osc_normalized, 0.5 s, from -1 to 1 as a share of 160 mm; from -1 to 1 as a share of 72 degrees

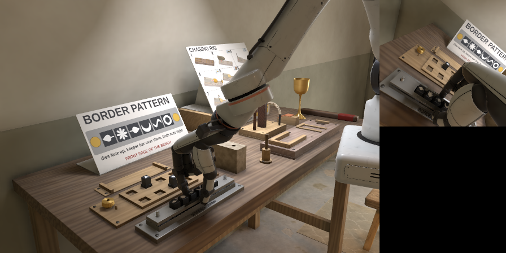R 475 393 42, -1 -1 -100, 96 -28 -1, 21, tips 22 36 177, 23 94 179, 9 64 89, -14 61 80, -31 59 73. Base. Camera 149 996 413, 46 -84 -29, -88 -48 -3

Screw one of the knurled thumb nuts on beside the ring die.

[0.131, -0.183, 0.252, 0.000, 0.000, 0.000, 0.54, 0.001, -0.034, 0.000, 0.001, 0.052, 0.001, 0.000, -0.003, 0.063, 0.003, -0.018, 0.070, 0.000, -0.018, 0.056, 0.000, 0.000, 0.000]
